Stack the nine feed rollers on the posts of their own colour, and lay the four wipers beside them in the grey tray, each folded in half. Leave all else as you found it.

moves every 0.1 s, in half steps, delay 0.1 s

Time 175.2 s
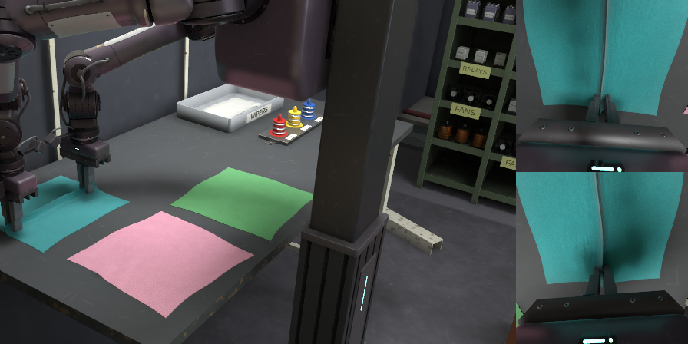C526 R408674560500600500413500549006e472570575 L382674515500600500587500451010e408556464

L504504499
L504506499
hold
R506504503
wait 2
R504506503
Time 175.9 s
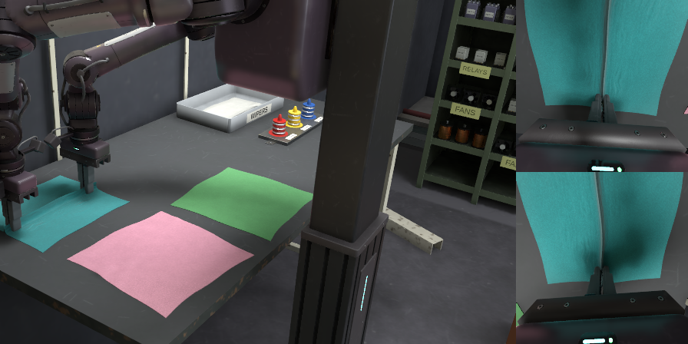C526 R409674560500600500413500549003e472570575 L382674515500600500587500451003e407556464

hold
hold
R506504503
hold
hold
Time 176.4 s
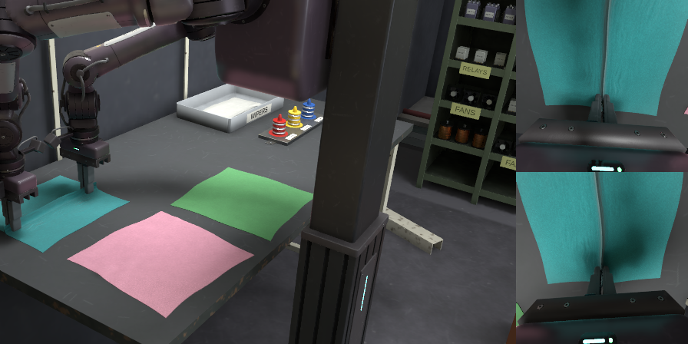C526 R409674560500600500413500549003e472570575 L382674515500600500587500451003e407556464

R504506503
hold
hold
hold
R506504503 L504508499
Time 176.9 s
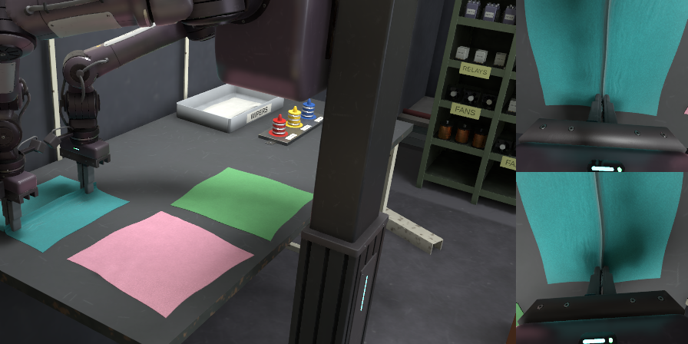C526 R408674560500600500413500549003e472570574 L382674515500600500587500451003e407556464

hold
L504506499
R504506503
hold
hold
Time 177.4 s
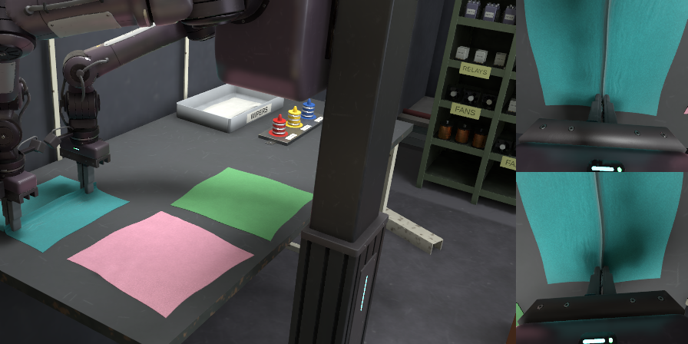C526 R408674560500600500413500549003e472570575 L382674515500600500587500451003e407556464

R506504503
hold
R504506503
hold
hold
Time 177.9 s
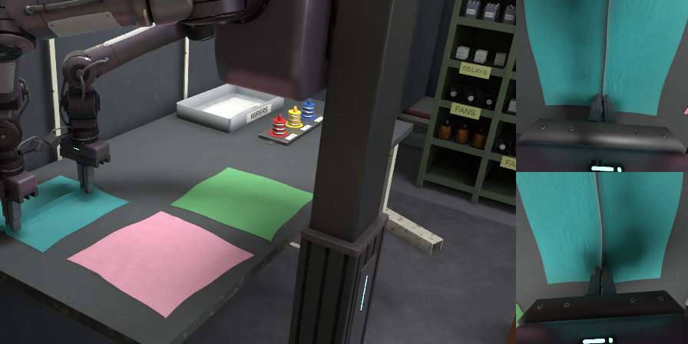C526 R408674560500600500413500549003e472570575 L382674515500600500587500451003e407556464

hold
L504508499
hold
L504506499
hold
R506504503
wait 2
R506506503
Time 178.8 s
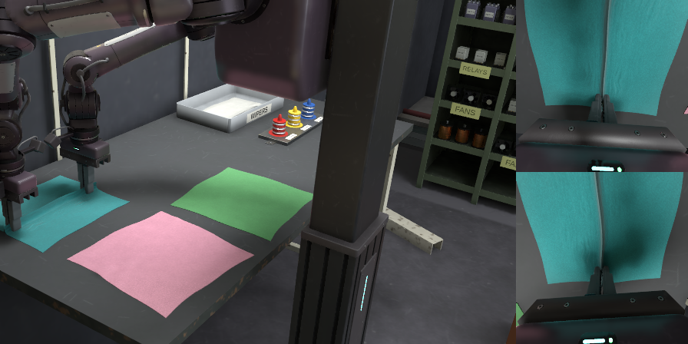C526 R409674560500600500413500549003e472570575 L382674515500600500587500451003e407556464

hold
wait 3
R504492503500502502500 L504492499
R504476503500504502500 L504478499
R506462501 L502462500500502500500
R508454499 L504454499
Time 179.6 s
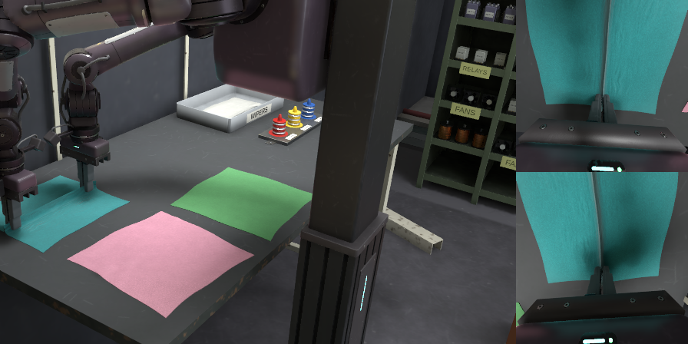C526 R408672561500600500414500550003e472569579 L382672515500600500587500451003e407555462

R508448499 L504448499500500500500
R504442501 L504444499
R504442501 L502440500
R504440501 L502440500
R504440503 L504440503
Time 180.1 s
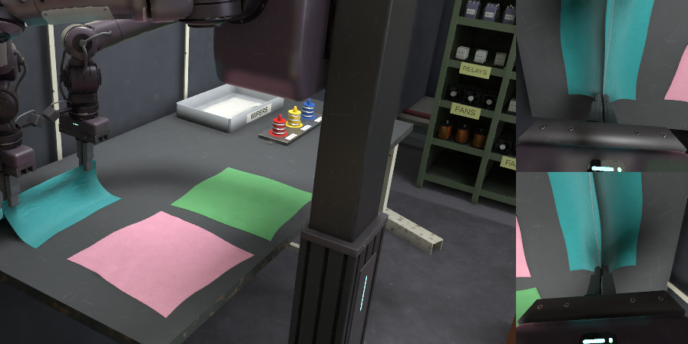C526 R409658560499600500414499551003e473562588 L382658514500600500587500450003e407548457

R505438505 L505438505502500502500e497468494
R512438514503502506500e505458537 L510438516503500506500
R519440525507502511500e511444550 L515440526505502511500
R524452534507502511500e515448549 L518452533507502511500
R523466536505502509500e519468541 L519464537507502509500
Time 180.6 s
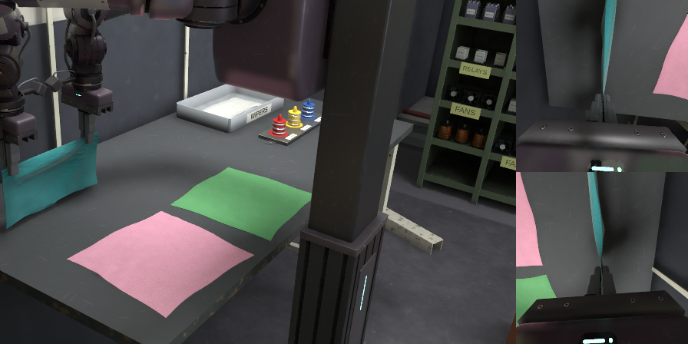C526 R410641563495600503414494551003e474552598 L384642518496600502586505450003e407539453

R523474538505500509500e524472542 L521472539505502509500
R523476540505500509500e525468540 L521476541505502509500
R524478542505502507500e527474538 L522478543505502509500
R526478544503502506500e531484539 L524478544505502507500
R528480546503502506500e535488539 L526480546503500506500
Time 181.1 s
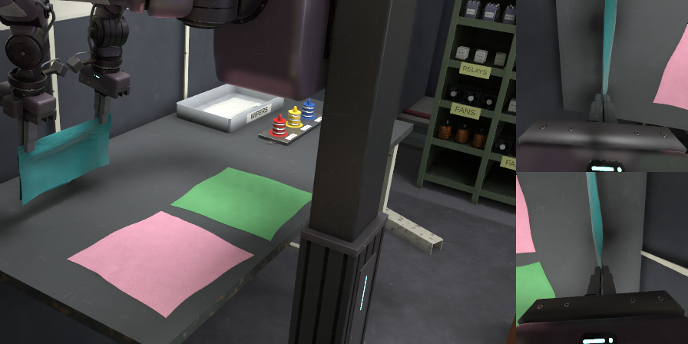C526 R416634574486599508416484552003e482543610 L389634529487599508584515449003e406537455

R530484549503502506500e537492537 L527484550503500506500
R529488551503500505500e537494536 L527486552503502506500e496508546
R529490553503500505500e538492534 L527488552503502506500e498508544
R529490554503500505500e541490536 L529490553503500505500
R531490555503500505500 L529490554503500505500
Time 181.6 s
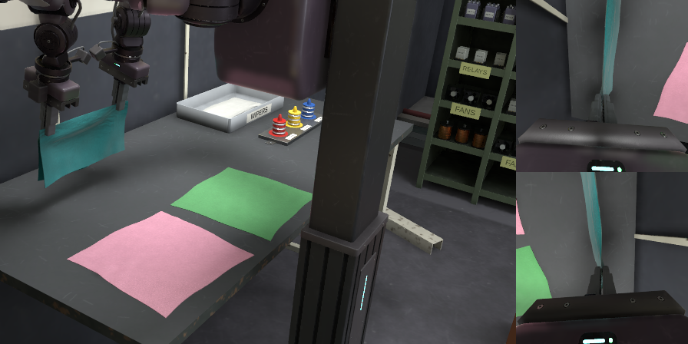C526 R423630587481598511417478552003e493540621 L395630542482598511583521448003e405536465

R533494555503502505500 L530494557503500505500
R531496553 L529496554501502504500
R520498533502500502500 L518496533
L507498509
hold
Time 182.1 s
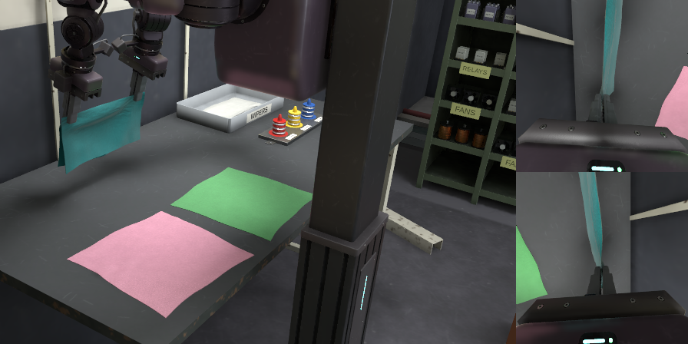C526 R430628601478597513419474552003e505538629 L402629556478597513582525448003e406537478

hold
hold
hold
R502500500
R500500500 L502500498
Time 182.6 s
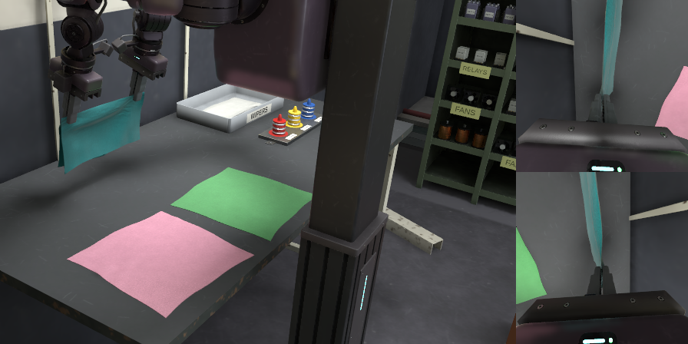C526 R430628601478597513418474552003e505538629 L402629556479597513582525448003e406537478

hold
hold
L501498496
hold
hold
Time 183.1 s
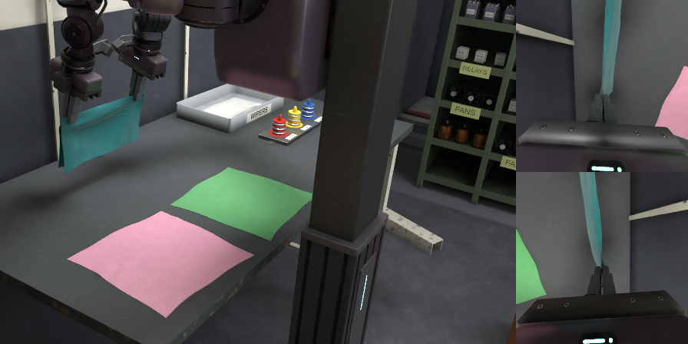C526 R430629601478597513418474552003e504539629 L402629556479597513582525448003e406537478

hold
hold
hold
hold
hold
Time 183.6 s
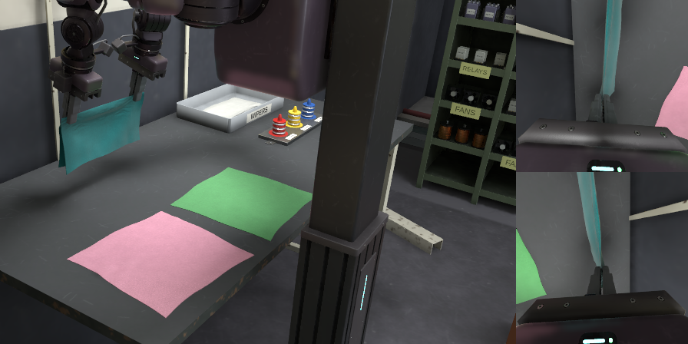C526 R430629601478597513418474552003e504539629 L402629556479597513582525448003e406537478

B500497500
B500491500
B500484500
B500477500
B500472500
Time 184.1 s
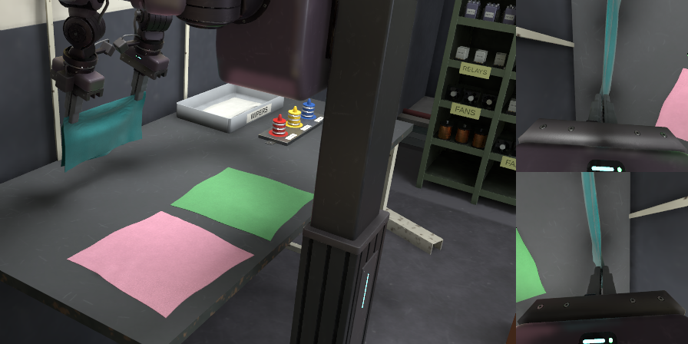C526 R431629603478597514418474552003e506539632 L403629558479597514582525448003e408537481

B500467500
B500462499
B500457500
B501453500
B501449500
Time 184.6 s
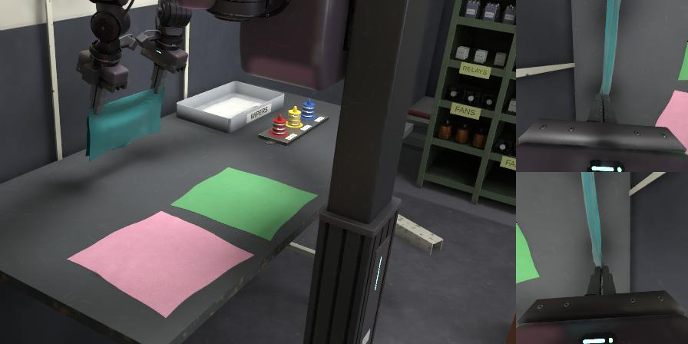C526 R441629620478597514418474552003e516539649 L414629575479597513582525448003e418537497

B500445499
B500442500
R504498501 B500439500
B500437500
B500436499
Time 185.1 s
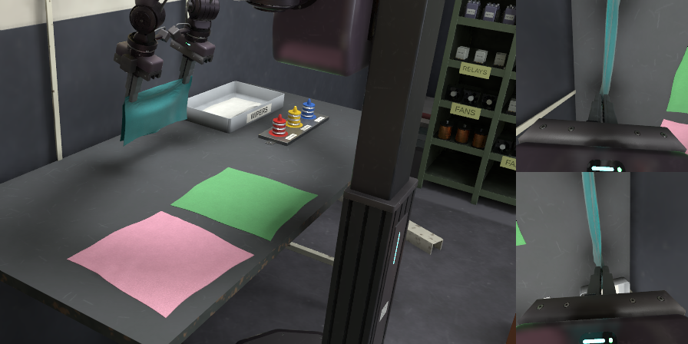C526 R457629646478597513419474552003e532539675 L430629601479597513582525448003e434537524

B501435499
B501435500
B500435500
B500436500
B500437500
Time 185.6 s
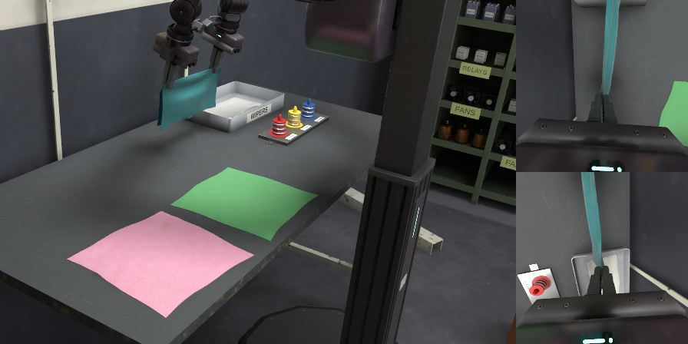C526 R476629678478597513419474552003e551539706 L448629633479597513582525448003e453537554

B500439500
B500441499
B500444499
B500447500
B501451500
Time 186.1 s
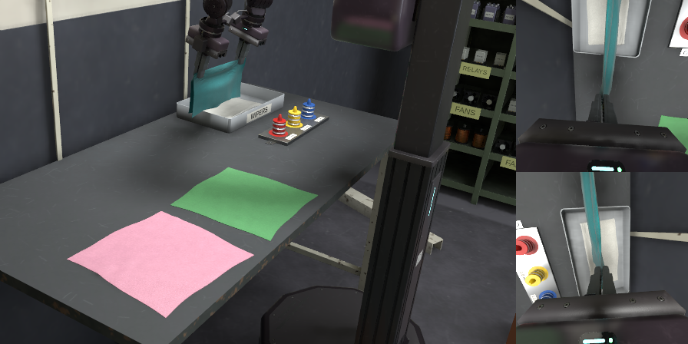C526 R494629706478597513419474552003e569539734 L466629661478597513581525448003e470537583

B501456500
B500461500
B500465500
B500470500
B500476500
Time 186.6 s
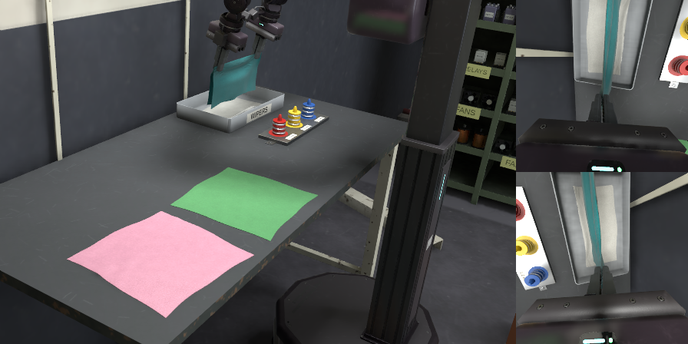C526 R506629726478597513419474552003e581539754 L478629681479597513581525448003e482537603

B500483500
B500488500
hold
hold
hold
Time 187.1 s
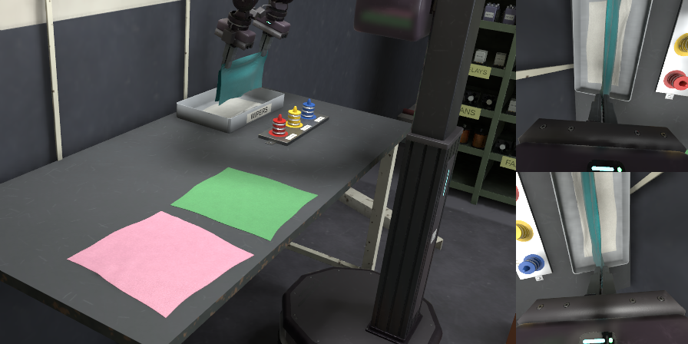C526 R511629734478597513419474552003e585539762 L483629689478597513581525448003e487537610

hold
hold
hold
hold
hold
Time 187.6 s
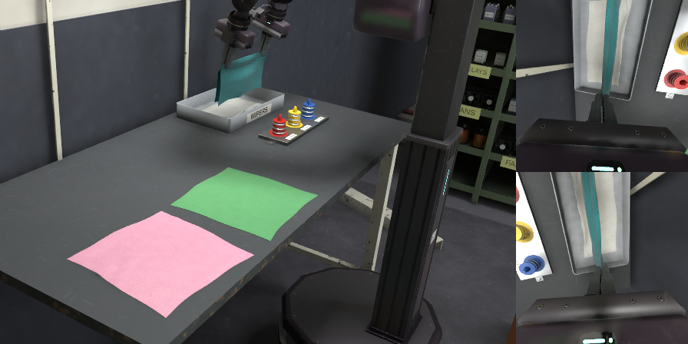C526 R511629733478597513419474552003e585539761 L483629688479597513581525448003e487537610

hold
hold
R480500511502498502500 L480498511502498502500
R460502527 L460500527503498505500
R453504532503500505500 L451502534503498506500
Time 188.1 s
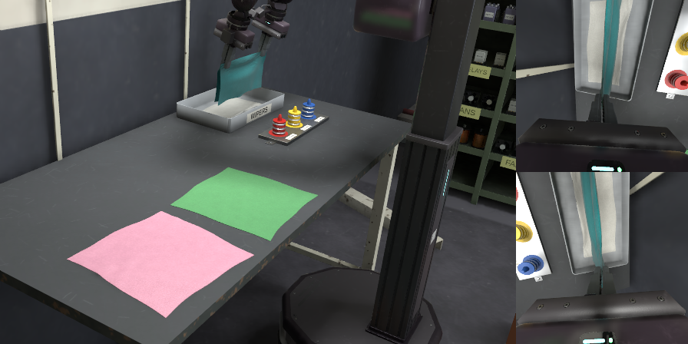C526 R509629734477596514419473551003e585539761 L481629689478597514582526448003e487537611

R453504532505500507500 L451506532505500509500
R455506530507500509500 L455506530507500511500
R460510529506500513500 L460508527507500511500
R464514523508500515500 L462514525508500513500
R467520522510500516500 L465522521510500516500
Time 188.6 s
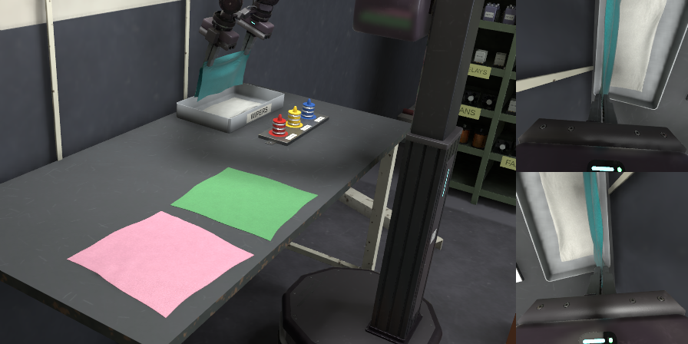C526 R496631743470594518420465550003e581541759 L468631699470594518580534450003e488539616

R473534516510500518500e491520493 L474536515510500518500e503520508
R482548512510500518500 L482546512512500518500e505524511
R494546503510500516500 L494546503510500516500
R505540497507500511500 L503538496507500511500
R513532492505500507500 L511532491505500507500
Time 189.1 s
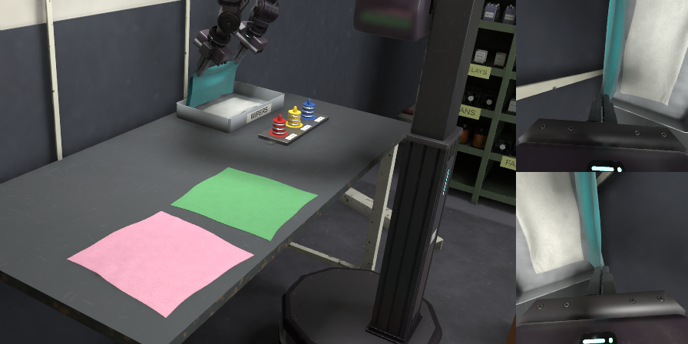C526 R489641748457587526427450546003e580546758 L461641703457587526573550454003e489545618

R520528489503500506500 L518528488503500505500
R524524485 L525524483503500505500
R527520482501500504500 L529522482
R529520482 L529520482502500502500
R531522480502500502500 L531522480502502502500
